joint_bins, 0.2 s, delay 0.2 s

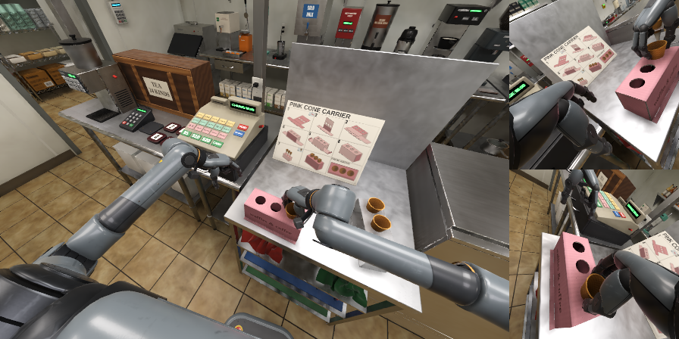R joints 41 51 -67 127 28 -62 48, 472 -10 996, 2 0 -100, 78 63 2, 38, tips 17 18 123, 26 72 125, 6 73 124, -14 43 57. L joints 4 48 -6 117 67 -64 -12, 533 248 1012, 3 -19 -98, -77 62 -14, 56, tips 17 3 123, 28 -95 125, 6 -44 75, -13 -41 66. Torso joints 771. Base. Camera 128 23 1528, 67 20 -72, 28 -96 0

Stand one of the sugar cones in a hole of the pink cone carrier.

128 128 128 128 128 128 128 95 127 124 128 128 130 128 128 131 129 128 128 128 128 128 128 128 128 128 128 149 128 128 128 128 128 128 128 128 128 128 128 128 128 128 128 128
